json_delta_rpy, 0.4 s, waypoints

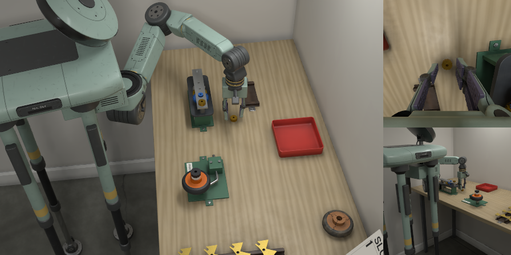R 595 -49 40, 0 0 -100, -95 32 0, 40. Base. Camera 122 -1267 1337, 17 67 -72, 96 -29 -4

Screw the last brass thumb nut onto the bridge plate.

{"arm": {"position": {"x": 0.0, "y": -0.5, "z": -19.0}, "rotation": {"roll": -0.5, "pitch": -0.1, "yaw": 0.0}}, "base": {"forward": 0.0, "left": 0.1, "turn_left": 0.0}}
